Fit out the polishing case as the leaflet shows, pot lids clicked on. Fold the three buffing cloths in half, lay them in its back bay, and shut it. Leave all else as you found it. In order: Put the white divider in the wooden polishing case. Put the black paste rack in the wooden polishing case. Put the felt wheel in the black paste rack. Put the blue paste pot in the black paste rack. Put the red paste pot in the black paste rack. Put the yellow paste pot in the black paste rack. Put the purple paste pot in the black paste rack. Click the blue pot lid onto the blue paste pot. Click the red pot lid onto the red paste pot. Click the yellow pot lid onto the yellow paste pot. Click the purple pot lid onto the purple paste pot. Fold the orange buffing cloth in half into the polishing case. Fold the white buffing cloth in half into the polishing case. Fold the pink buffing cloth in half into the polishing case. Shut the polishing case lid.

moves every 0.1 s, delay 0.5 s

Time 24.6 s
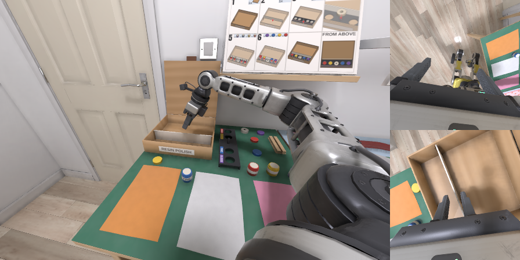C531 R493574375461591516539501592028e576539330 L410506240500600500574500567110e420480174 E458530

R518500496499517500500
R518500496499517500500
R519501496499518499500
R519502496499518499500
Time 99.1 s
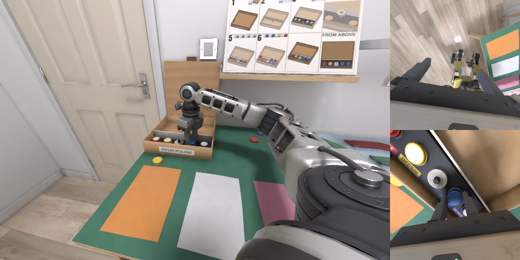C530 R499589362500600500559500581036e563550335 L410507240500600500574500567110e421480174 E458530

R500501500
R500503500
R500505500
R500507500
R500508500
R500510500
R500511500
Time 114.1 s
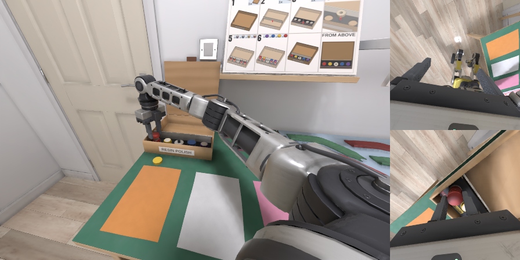C531 R458584370500600500559500581035e520544335 L410507240500600500574500567110e421480174 E458530

R500506500
R500508500
R500499500
hold
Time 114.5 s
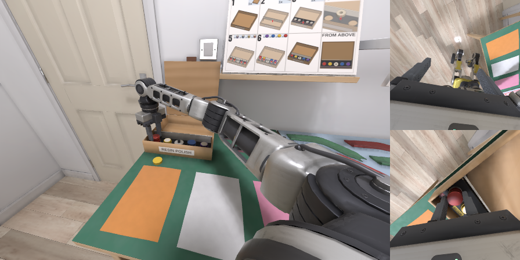C531 R458587370500600500559500581035e520546335 L410507240500600500574500567110e421480174 E458530

hold
hold
hold
hold
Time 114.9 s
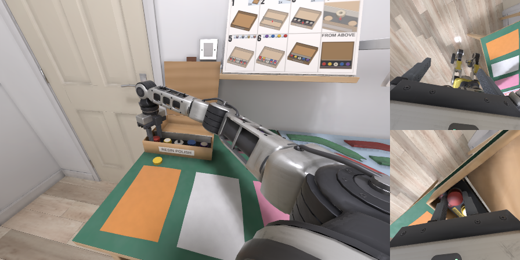C531 R458589370500600500559500581035e520547335 L410507240500600500574500567110e421480174 E458530

hold
R500501500
R501502500
R501503500
R500504500
R500504500
R500504500
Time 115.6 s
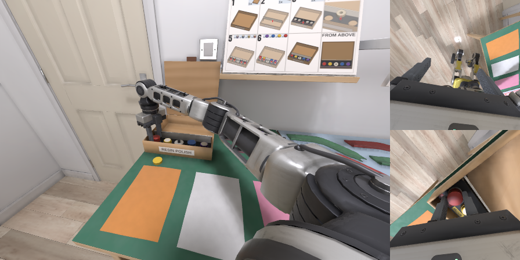C531 R458588370500600500559500581035e520546335 L410507240500600500574500567110e421480174 E458530

hold
hold
R500504500500500500490
hold
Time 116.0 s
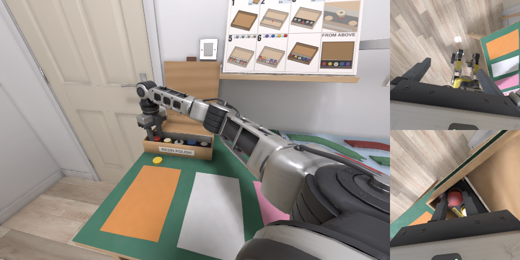C530 R459589370500600500559500581035e521547335 L410507240500600500574500567110e421480174 E458530

R500505500
R500506500
R500508500
R500509500499500499500
R500510500
R500512500
R501513500
R500514500
R500515500
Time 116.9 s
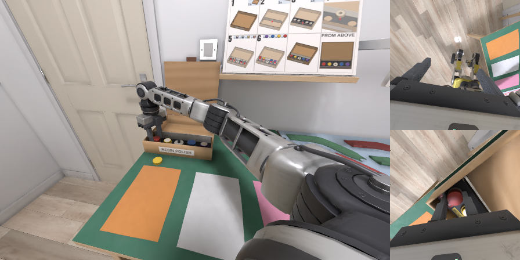C530 R458589370499600501559500581035e521547336 L410507240500600500574500567110e420480175 E458530

R500517500
hold
hold
R501512500
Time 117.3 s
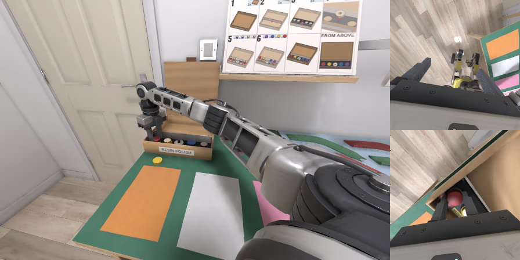C530 R458589370500600501559500581035e520547336 L410507240500600500574500567110e420480175 E458530

R501507500
R500502500
R500498500
R500497500
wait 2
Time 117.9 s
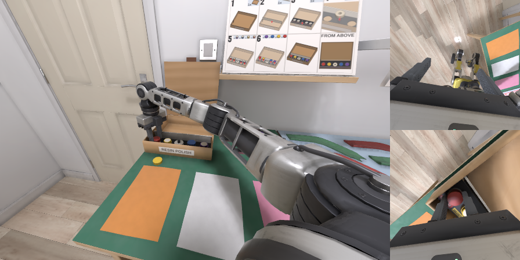C530 R458589370499600501559500581035e521547336 L410507240500600500574500567110e420480175 E458530

hold
R500502500
R500503500
R501503500
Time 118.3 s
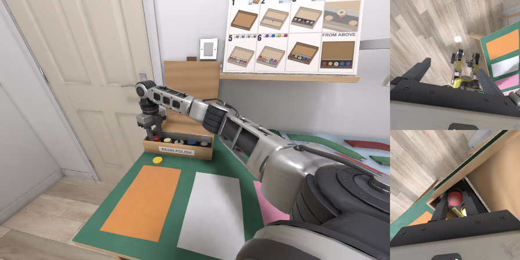C531 R459588370500600500559500581035e520547335 L410506240500600500574500567110e421480174 E458530

R501501500500500500510
R500501500500500500508
hold
R500500500
hold
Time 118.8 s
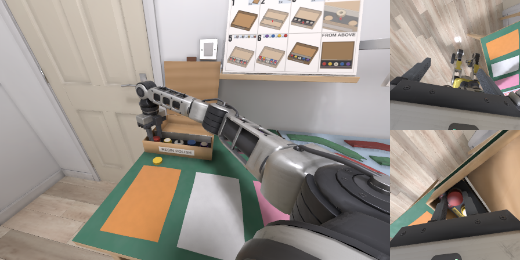C531 R458589370500600500559500581035e520547335 L410507240500600500574500567110e421480174 E458530

hold
R500492500
R500483499500500500503
R501478495500502500500
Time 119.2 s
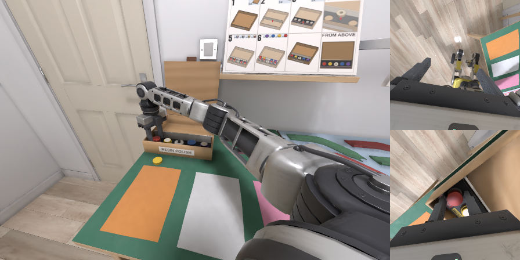C531 R459589370500600500559500581043e520547335 L410507240500600500574500567110e421480174 E458530

R502479491500506500500
R504486484500511500500
R506495477500515500504e518501504
R507501473500518500500e519499505
R507501472500518500500e519497504
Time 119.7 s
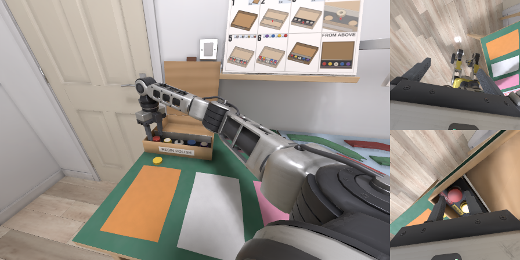C530 R459584369500600500559500581046e520546335 L410507240500600500574500567110e421480174 E458530

R507501473499518500500e517496503
R507501474499518500504e515494503
R506505476500518500500e512497502
R505510479500516500500
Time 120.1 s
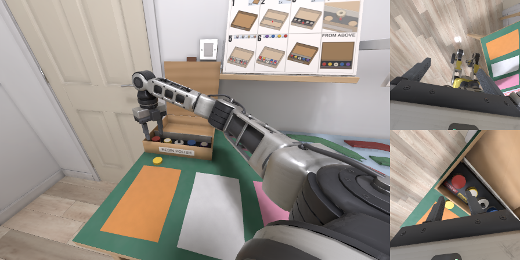C531 R461580361500600501573500568050e525545336 L411507240500600500574500567110e421480174 E458530

R503518488499512500500
R501526496499508500500
R500529499500506500500
R500528500500505500500
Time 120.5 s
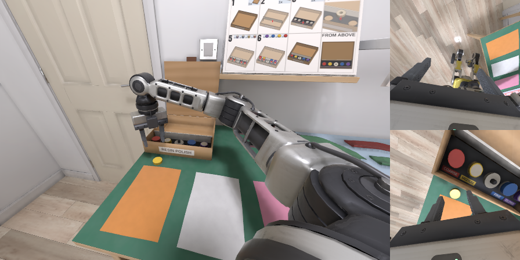C530 R464580349500600501589500546054e532542338 L410507240500600500574500567110e421480174 E458530

R500522500500504500500
R500515500500503500500
R500507500
hold
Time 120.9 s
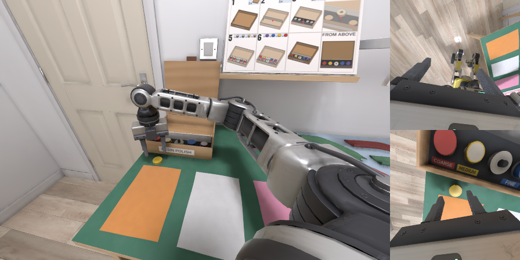C531 R465589345500600500595500530054e535546338 L410506240500600500574500567110e421480174 E458530

hold
R500500500500500500475
hold
hold
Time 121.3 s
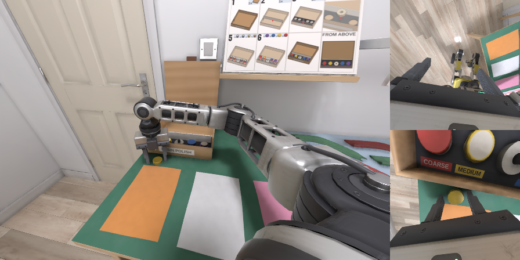C531 R465597345500600500597500525054e536550338 L410506240500600500574500567110e421480174 E458530

hold
hold
R500500500500500500504
hold
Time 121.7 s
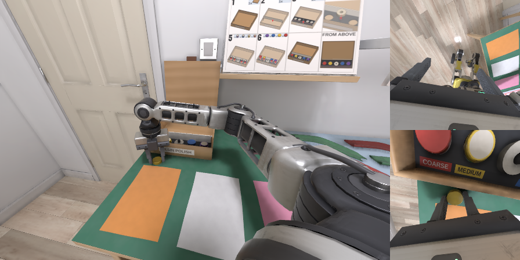C531 R465598345500600500597500525036e536550338 L410506240500600500574500567110e421480174 E458530

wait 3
R500495500500498500500
R500488500500495500500
R500482500500493500500
R500479500500492500500
R500477500499491500500
R500477500499491500500
R500478501500491500500
R501480503500490500500
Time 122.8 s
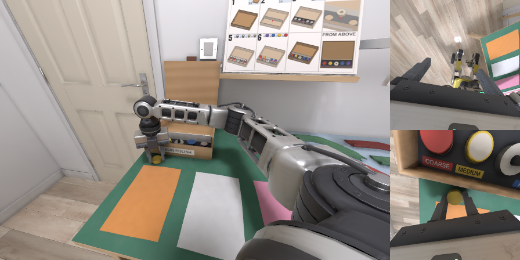C531 R465595345500600500596500528036e536549338 L410506240500600500574500567110e421480174 E458530

R504486512500487500500e501489501
R507493522500485500500
R509499528500484500500
R510501530500484500500
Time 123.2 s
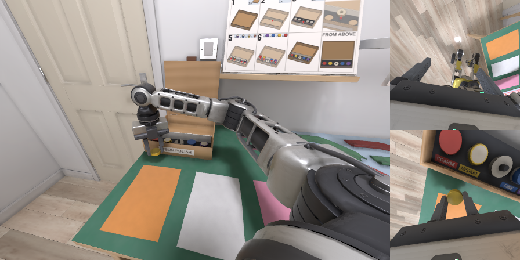C531 R465585345500600500591500541036e535545338 L410506240500600500574500567110e421480174 E458530

R509501531501484500500
R509501529501484500500
R507501523500487500500
R505501516500491500500
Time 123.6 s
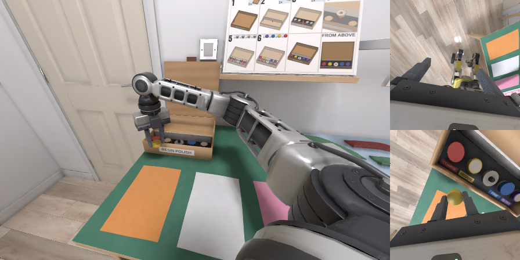C530 R467579350500600499582500558036e536542338 L411507240500600500574500567110e421480174 E458530

R502500507501495500500
R501500502
hold
hold
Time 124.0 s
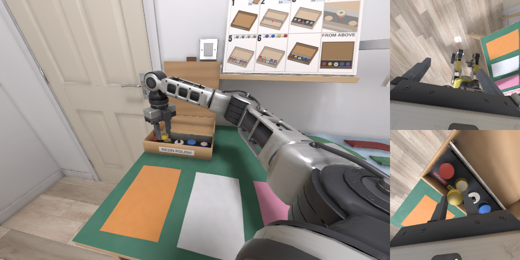C531 R471580363500600499565500576036e537541338 L410507240500600500574500567110e421480174 E458530

hold
hold
hold
hold
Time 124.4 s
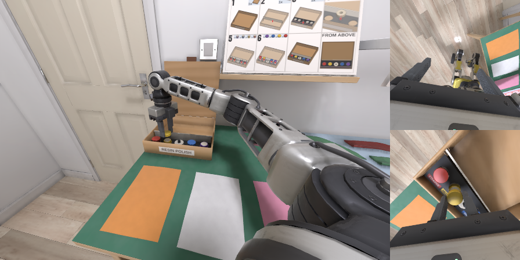C530 R472580367500600500558500581036e536541338 L410507240500600500574500567110e421480174 E458530

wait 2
R499502500
R499504500
R499506500
R500506500
R500506499
R500505499
R500505500
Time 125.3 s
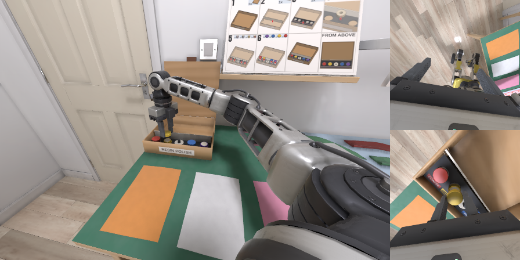C531 R472580367500600500558500581036e536541338 L410507240500600500574500567110e421480174 E458530

R500506501
R500506500
R500505500
R500505500
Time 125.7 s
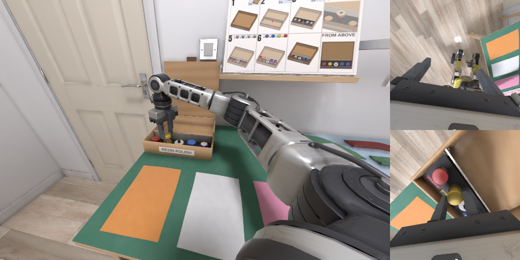C531 R472583367500600500558500581036e537543338 L410507240500600500574500567110e421480174 E458530

R500506500
R500506500
R500506500
R500506500
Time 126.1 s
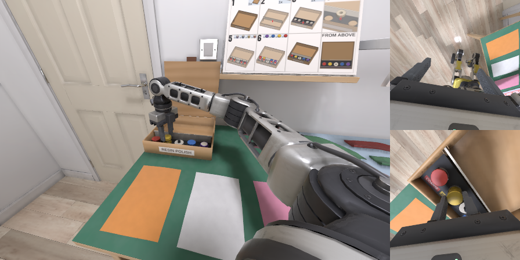C531 R472585367500600500558500581036e537544338 L410507240500600500574500567110e421480174 E458530

R500505500
R500500500
hold
hold
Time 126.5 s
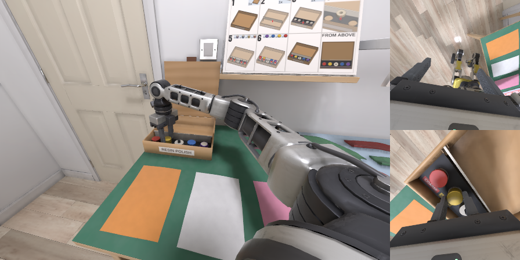C531 R472588367500600500558500581036e537545338 L410507240500600500574500567110e421480174 E458530

hold
hold
hold
R500500500500500500490
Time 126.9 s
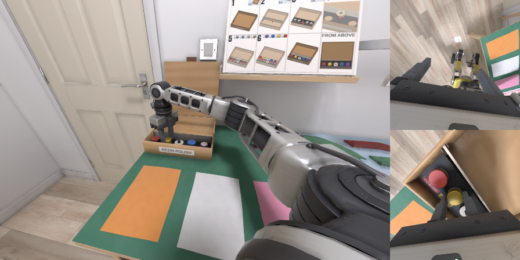C531 R472589367500600500558500581036e537545338 L410507240500600500574500567110e421480174 E458530

hold
R500501500
R500502500
R500504500
R500506500
R500508500
R500510500
R500512500
R500514500
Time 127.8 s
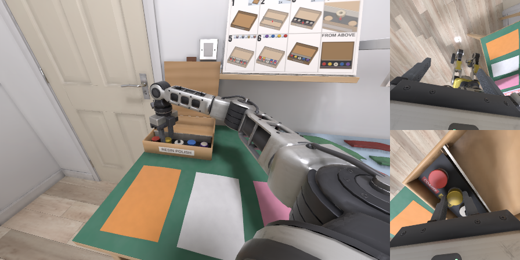C530 R472589367500600500559500581036e537545339 L410507240500600500574500567110e420480174 E458530

R500515500
R500517500
R500518500
hold
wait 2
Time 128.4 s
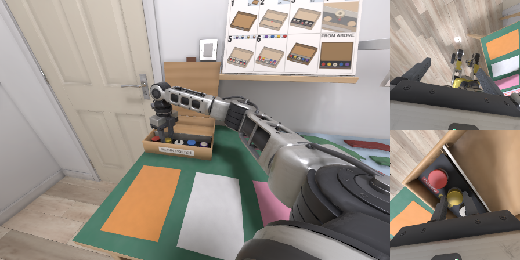C530 R472589368499600501559500581036e537546339 L410507240500600500574500567110e420480175 E458530

R500511500
R500506500
R500501500
R500497500
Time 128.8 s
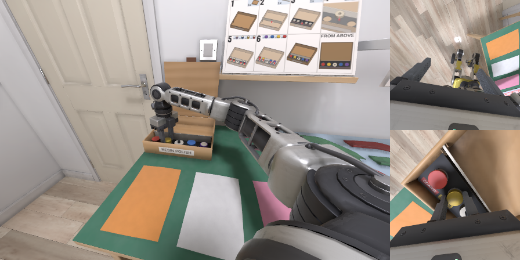C530 R472590368499600501559500581036e537546339 L410507240500600500574500567110e420480175 E458530

R500496500
hold
hold
hold
R500501499
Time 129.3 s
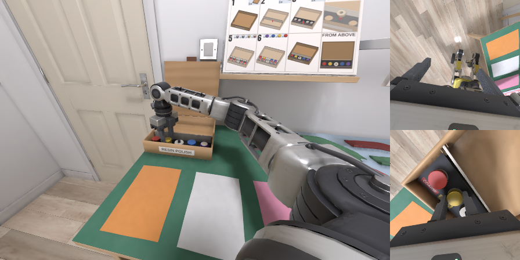C531 R472589367500600500559500581036e537546338 L410507240500600500574500567110e421480174 E458530

R500503500
hold
R500501500500500500510
R500500499500500500507
hold
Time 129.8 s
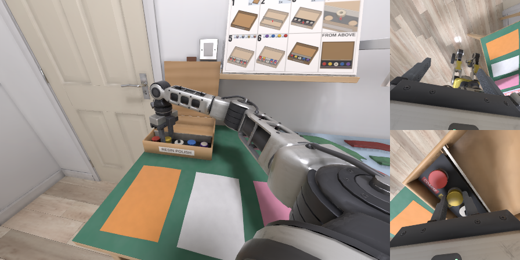C531 R472589367500600500558500581036e537546338 L411507240500600500574500567110e421480174 E458530

hold
hold
hold
hold
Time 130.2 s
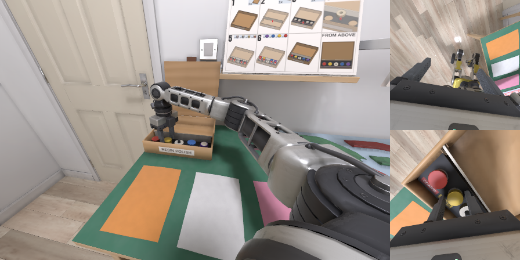C531 R472589367500600500558500581046e537546338 L410507240500600500574500567110e421480174 E458530

R500493500
R502485500500500500503
R510479498500501500500
R520479497500503500504
R533488494500506500500
R544496492500508500500
R548501491499508500500
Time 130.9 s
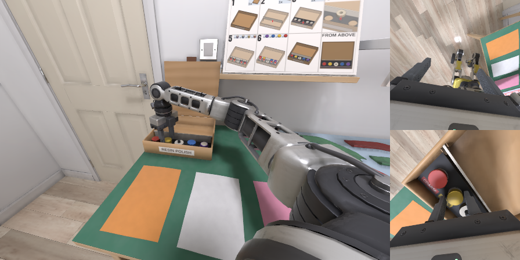C531 R472588367500600500559500581043e537545338 L410507240500600500574500567110e421480174 E458530

R548501491499508500503e547498491
R548501491499508499500
R548501491500507500500
R547501491500507500500
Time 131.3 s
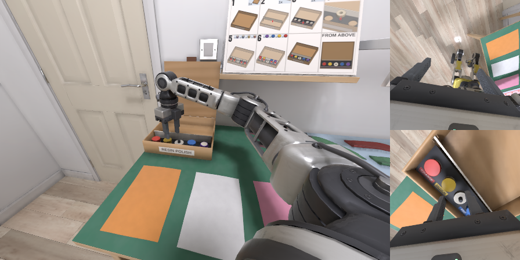C530 R481580366500600500563500578047e545543339 L410507240500600500574500567110e421480174 E458530

R547500491499508500504
R548502492499508499500
R547504492500508499500
R545509494500510500500
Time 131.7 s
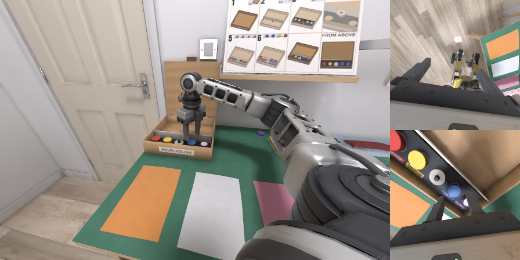C530 R502580362500600500572500570050e567543334 L410507240501600500574500567110e421480174 E458530

R543515496500511500500
R540520498499511500500
R539522500499511500503
R538520507500512500500
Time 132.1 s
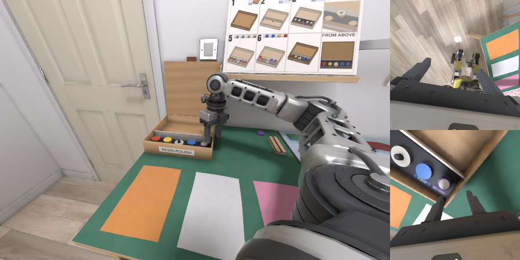C531 R524581358500600500580500561054e586542324 L410507240501600500574500567110e421480174 E458530

R536516515500512499500
R531509524500510499500
R526504532500509500500
R524501536500509500500
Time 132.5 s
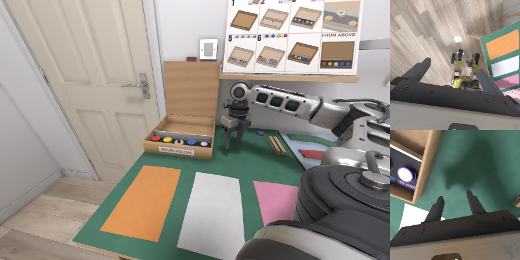C530 R543587356500600500588500547054e599540311 L410507240500600500574500567110e421480174 E458530

R524500536501509500500
R524500536501509500500
R524501535500509499500
R524501533500508499500
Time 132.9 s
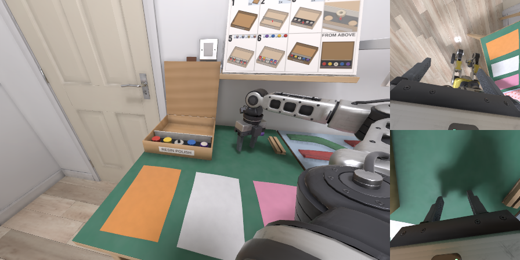C531 R559594362500600499595500531057e604538306 L410507240500600500574500567110e421480174 E458530

R523500529501507500500
R520499522501504500500
R516499515
R515500512
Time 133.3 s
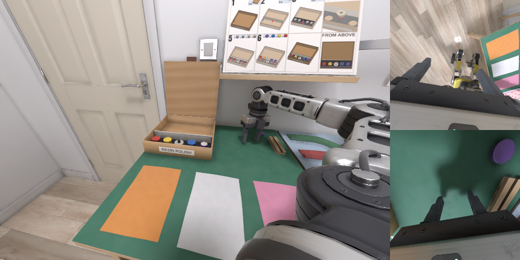C530 R570594378499600500598501517057e599540312 L410507240500600500574500567110e421480174 E458530

R516500511
R516500511
R515500510
R512502508
